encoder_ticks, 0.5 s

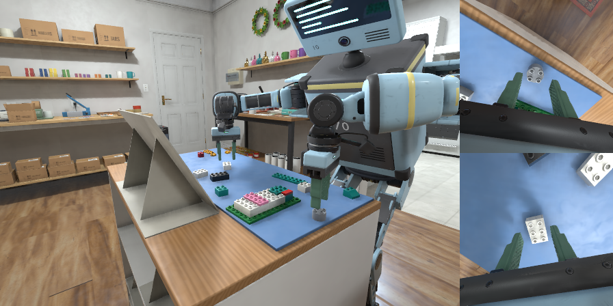R joints 108 63 -77 114 -95 93 -8, 468 -318 58, -1 1 -100, 84 -54 -1, 46. L joints 126 32 -98 95 -88 84 -13, 541 142 61, -1 0 -100, 97 24 -1, 45. Torso joints 319. Base. Camera 1013 414 304, -59 -77 -24, -79 61 -2
3279,2767,1175,3346,966,3104,1962,46,3479,2407,932,3127,1052,2999,1896,45,319,0,0,2048

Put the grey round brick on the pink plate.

3272,2772,1166,3347,956,3093,1957,46,3476,2407,930,3128,1049,2996,1895,45,319,0,0,2048
